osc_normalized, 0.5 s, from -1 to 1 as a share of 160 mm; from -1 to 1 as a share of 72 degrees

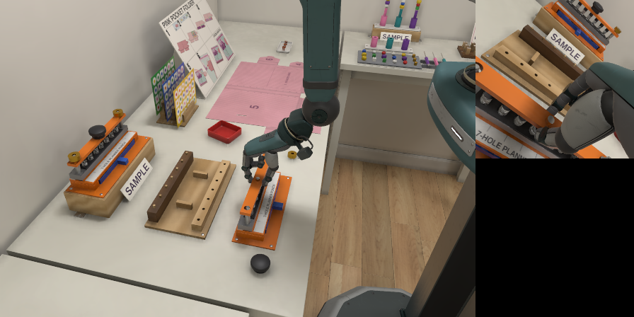R 476 -55 885, 5 5 -100, 97 -24 3, 9, tips 16 29 124, 17 62 126, 7 45 63. Base. Camera 469 657 1486, 6 -79 -60, -100 -8 0

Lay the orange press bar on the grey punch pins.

[-0.004, -0.003, -0.023, 0.000, 0.000, 0.000, 1.00, 0.008, 0.000, 0.000, 0.000, 0.000, 0.000, 0.000, 0.000, 0.000, 0.000, 0.000, 0.000]
